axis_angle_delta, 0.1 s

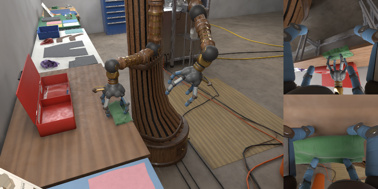R -14 -644 870, -3 -4 -100, 0 100 -4, 122, tips 0 -70 179, 69 0 179, -1 71 178, -71 2 179. L 331 -480 983, -50 -14 -86, 78 -51 -37, 160, tips 0 89 179, 90 0 179, 0 -90 179, -90 0 179. Base. Camera 654 -1505 1599, -42 75 -51, 88 47 -3

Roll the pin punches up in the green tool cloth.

right position: 0.3 0.5 -0.5; rotation: -0.01 0.64 0.77 1.1; gripper: 13.3; thumb: 0.0 -0.1 0.0; index: 0.2 0.0 0.0; middle: 0.1 1.0 0.0; ring: -0.8 0.1 0.0
left position: 0.0 0.0 0.0; gripper: 15.9; thumb: 0.0 0.0 0.0; index: 0.1 0.0 -0.1; middle: 0.0 0.0 0.0; ring: 0.0 0.0 -0.1
base: 0.0 0.0 0.0
